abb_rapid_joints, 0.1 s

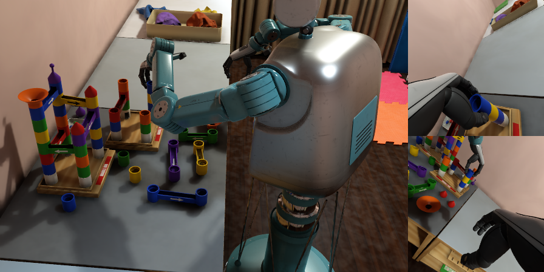R joints 69 73 -69 127 62 -55 28, 460 -251 898, 0 0 -100, 87 50 0, 57, tips 15 11 124, 21 82 126, 4 83 126. L joints 65 12 -45 82 28 -82 34, 636 67 907, 0 -5 -100, -98 18 -1, 32, tips 15 -21 124, 22 -69 125, 4 -67 125. Torso joints 255. Base. Camera -381 1066 1663, 50 -66 -57, -78 -63 4
T_ROB_R: MoveAbsJ [69.3,72.6,-68.6,127.0,61.7,-55.4,28.4], vmax, fine, tool0;
T_ROB_R: g_MoveTo 57.0;
T_ROB_R: Set_thumb [14.9,10.6,124.3];
T_ROB_R: Set_index [21.3,82.5,125.5];
T_ROB_R: Set_middle [3.9,82.7,125.7];
T_ROB_L: MoveAbsJ [65.5,11.8,-44.8,81.6,27.9,-82.4,33.6], vmax, fine, tool0;
T_ROB_L: g_MoveTo 32.1;
T_ROB_L: Set_thumb [15.0,-20.8,124.1];
T_ROB_L: Set_index [21.6,-68.9,125.1];
T_ROB_L: Set_middle [3.7,-66.8,124.9];
Set_torso [255.3];
Set_base [0.0,0.0,0.0];

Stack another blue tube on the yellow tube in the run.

T_ROB_R: MoveAbsJ [69.3,72.7,-68.5,127.0,61.7,-55.4,28.3], vmax, fine, tool0;
T_ROB_R: g_MoveTo 57.2;
T_ROB_R: Set_thumb [14.9,9.9,124.3];
T_ROB_R: Set_index [21.3,82.1,125.6];
T_ROB_R: Set_middle [4.2,82.9,125.7];
T_ROB_L: MoveAbsJ [65.5,11.7,-44.8,81.4,27.9,-82.3,33.6], vmax, fine, tool0;
T_ROB_L: g_MoveTo 35.0;
T_ROB_L: Set_thumb [15.0,-19.3,124.1];
T_ROB_L: Set_index [21.6,-71.2,125.1];
T_ROB_L: Set_middle [3.8,-69.1,124.9];
Set_base [0.0,-0.1,0.0];
